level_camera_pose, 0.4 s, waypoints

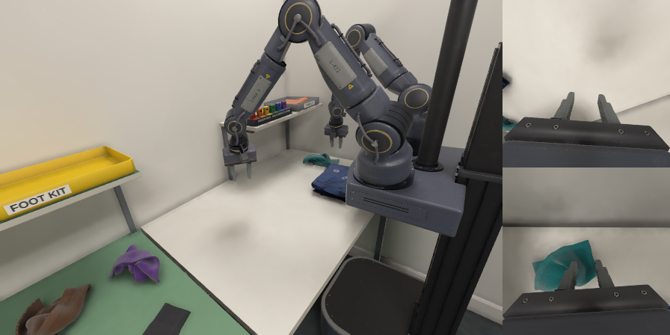R 431 448 1210, 14 96 24, 80 3 -60, 34. L -71 370 762, -4 97 25, -99 0 -16, 44. Base. Camera 563, -4 41 91, 100 9 0
R608612553514596524580503440034 L482592441496597525401500484044 B500500500

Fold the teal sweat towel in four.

R610622554516595527586500449034
